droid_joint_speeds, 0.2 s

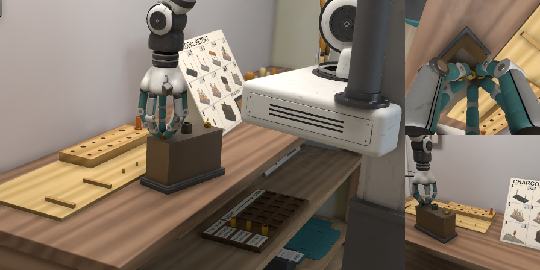R joints -12 26 126 0 28 20, 466 89 139, 0 0 -100, 99 -14 0, 24, tips 0 -20 146, 19 -6 147, 12 16 146, -12 16 147, -19 -6 147. Torso joints 745. Base. Camera -531 1188 580, 60 -75 -29, -77 -64 6

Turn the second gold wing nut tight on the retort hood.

[0.02, -0.01, 0.02, 0.00, 0.00, 1.92, 0.85, 0.000, 0.000, 0.000, 0.000, 0.000, 0.000, 0.000, 0.000, 0.000, 0.000, 0.000, 0.000, 0.000, 0.000, 0.000, 0.000, 0.000, 0.000, 0.00]
